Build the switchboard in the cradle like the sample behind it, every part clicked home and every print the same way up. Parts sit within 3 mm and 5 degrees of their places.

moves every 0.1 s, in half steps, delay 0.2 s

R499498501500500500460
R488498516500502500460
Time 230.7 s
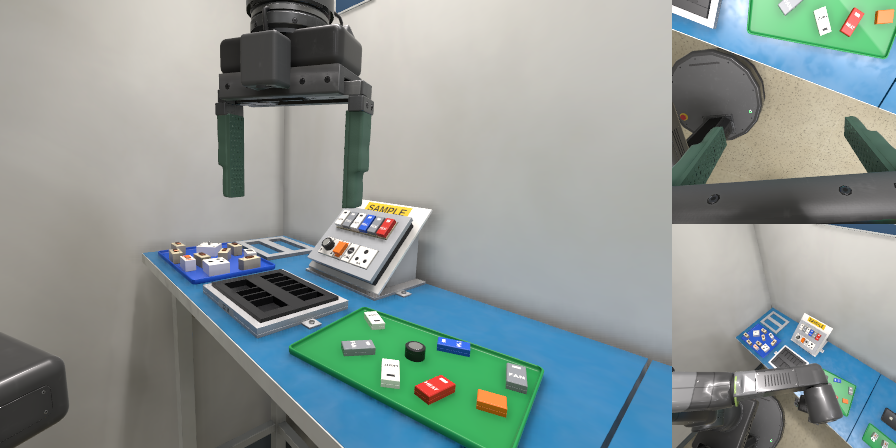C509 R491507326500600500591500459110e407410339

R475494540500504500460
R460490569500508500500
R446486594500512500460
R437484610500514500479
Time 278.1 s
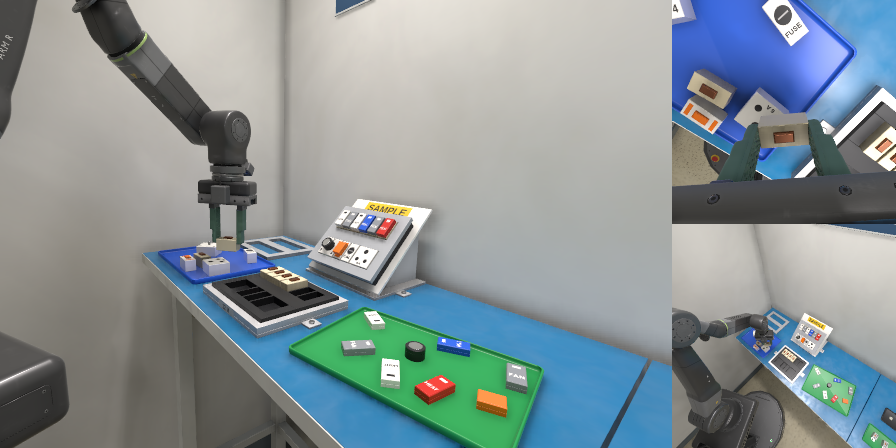C509 R445542431499600501599501486043e402418381

R606500415500444497500
R606500415500446497500
R599502419500446497500
R588506428499448499500
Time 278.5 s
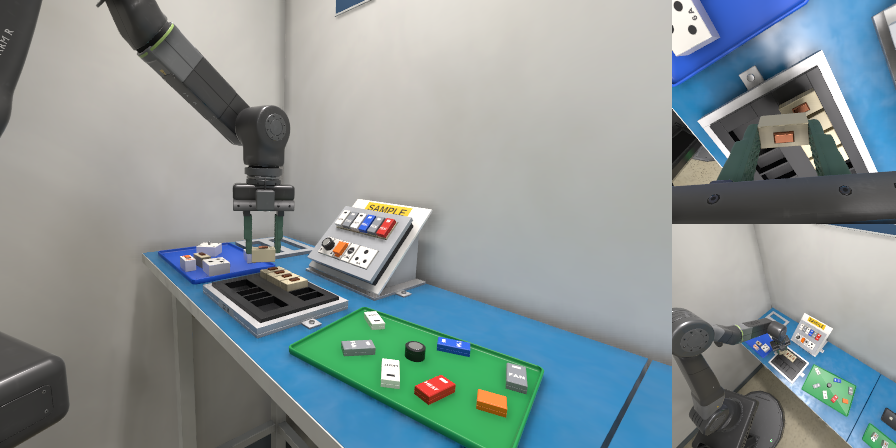C509 R470542410499600501595500532043e413419375

R565512448499458499500
R541518466499472499500
R517512483
R504502496501496499500
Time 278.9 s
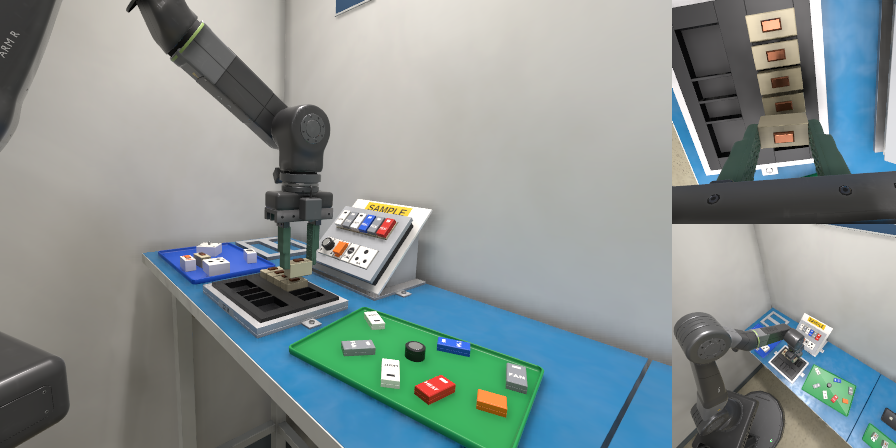C509 R487544397499600500579500562043e424422371

hold
hold
hold
hold
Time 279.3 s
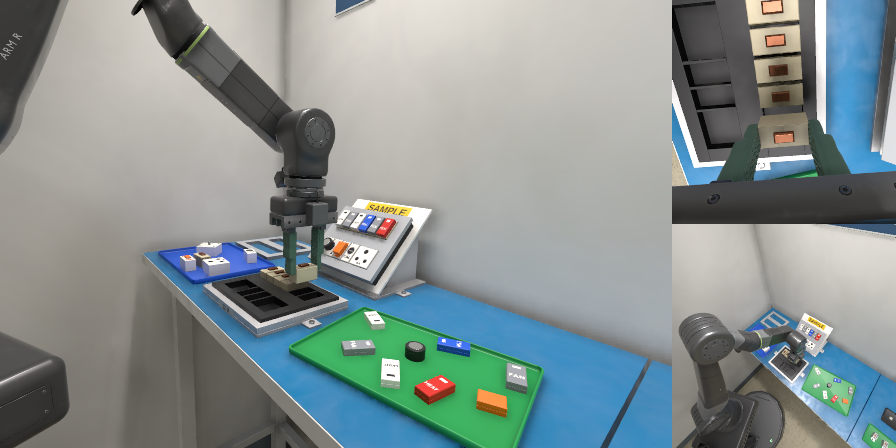C509 R489545396500600501576500565043e426423371

hold
R496498502
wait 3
R494476500
R488454508
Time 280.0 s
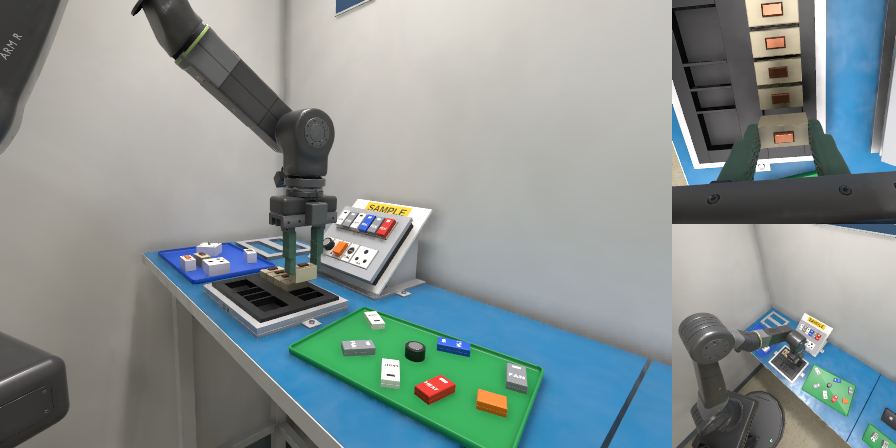C509 R488545396500600501576500565043e426423371

R465454536
R442472569
R422486594
R414494603
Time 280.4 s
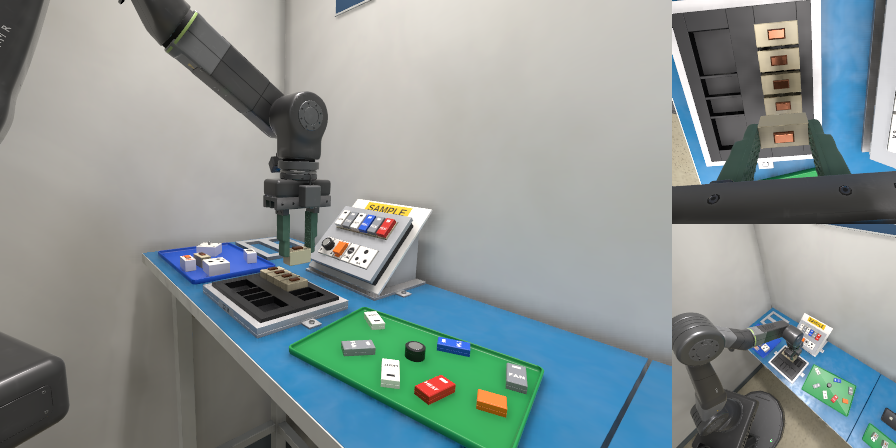C509 R484538401500600501576500565043e421420370

R410498604500500500500
R410500604
R410500604
R411500606
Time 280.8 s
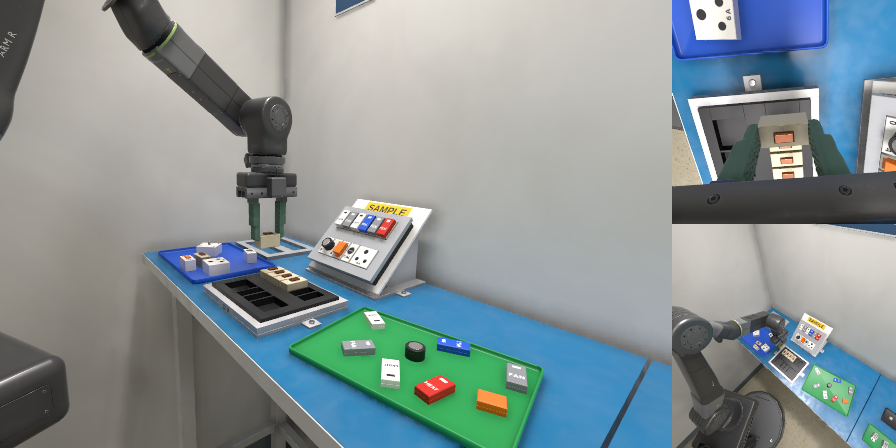C509 R466537424501600500576500565043e411419377

R413500604
R415504601
R426524586
R442544569
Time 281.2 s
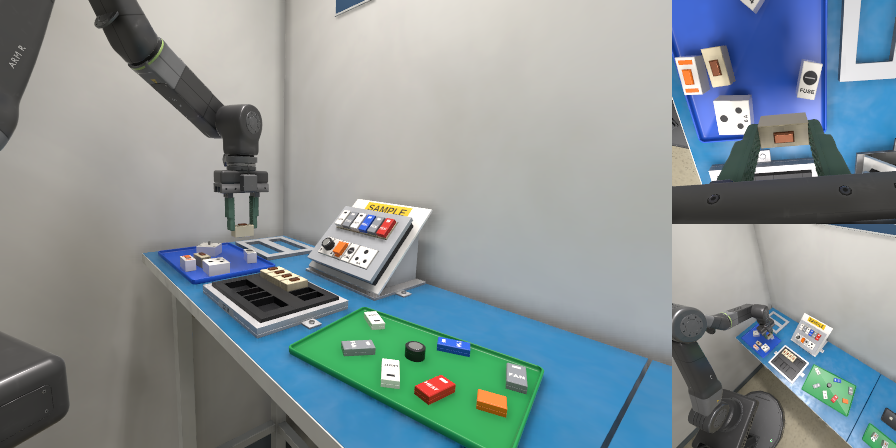C509 R447537447501600500576500565043e403421387

R464552540
R483546519
R495540503
R500534500
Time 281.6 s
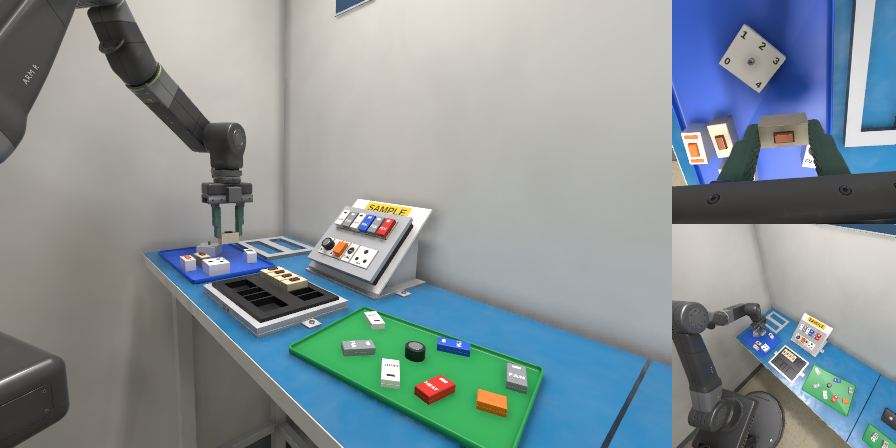C509 R436546459500600500576500565043e399427398

R501528499
R501522499
R500518497
R499512499500500500510
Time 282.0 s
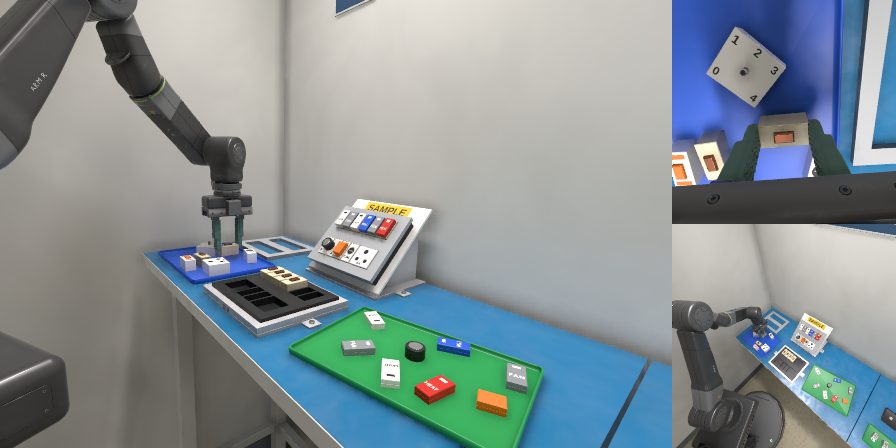C509 R436554460500600500576500565043e400431402

R499506499
hold
hold
hold
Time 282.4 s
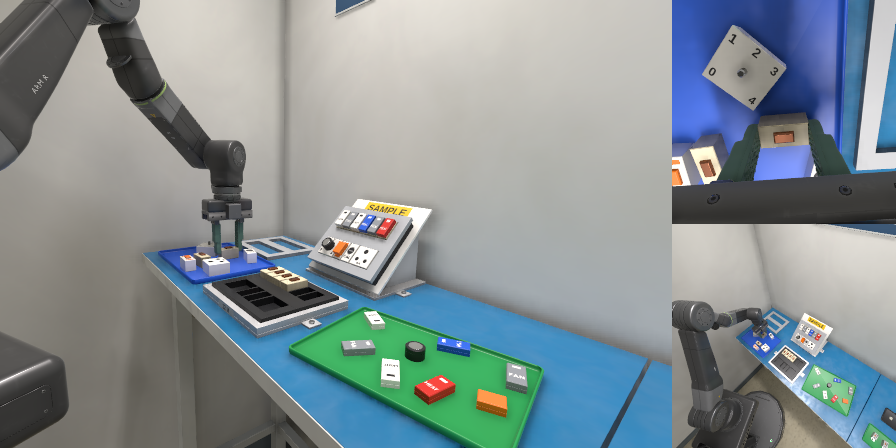C509 R436555460500600500576500565043e400432404

hold
hold
hold
hold
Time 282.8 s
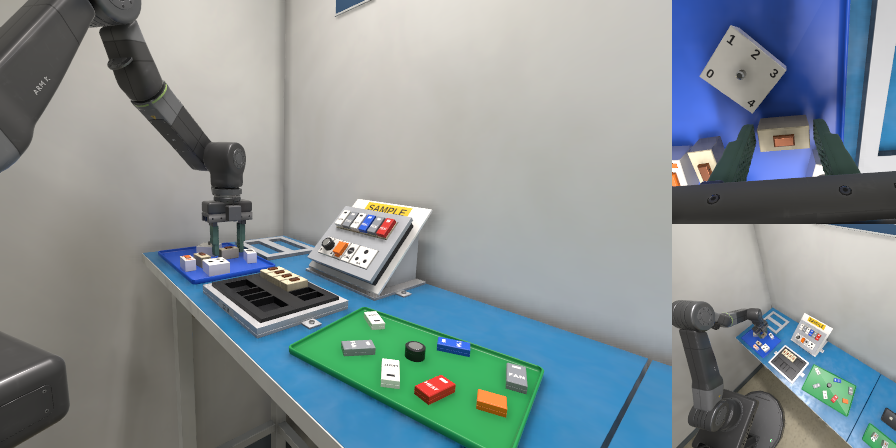C509 R436556460500600500576500565053e400432404

hold
hold
R500498497
R501498496
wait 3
R501472499
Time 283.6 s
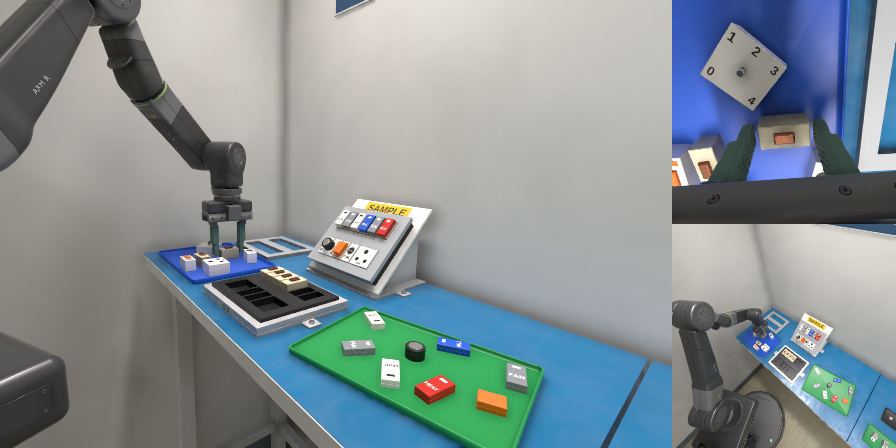C509 R436556460500600500576500565053e401432404

R500448497500502500500
R494452489500512500500
R489472482500526500500
R486484477500550500500
R484490473500572500500
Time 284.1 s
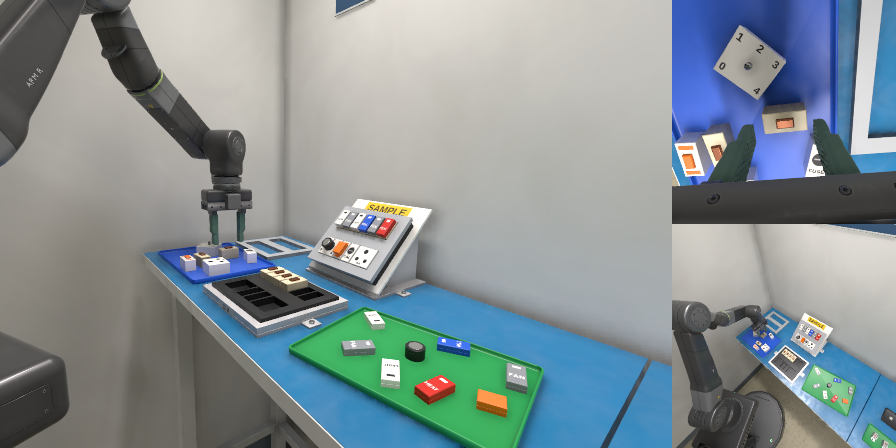C509 R436548459500600500579500562053e399428399

R483494471500582500500
R481496470500586500500
R481498470500586500500
R483498471500586500500
